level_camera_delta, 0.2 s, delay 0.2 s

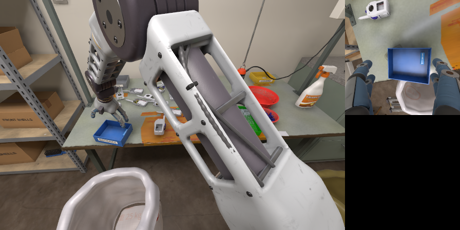R -297 482 536, -21 94 25, 95 26 -19, 126, tips 18 -74 147, 18 74 147, -18 74 147, -18 -74 147. Camera 604, 0 66 76, 100 0 0

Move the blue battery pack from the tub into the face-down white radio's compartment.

R492506499499500502500r500500500
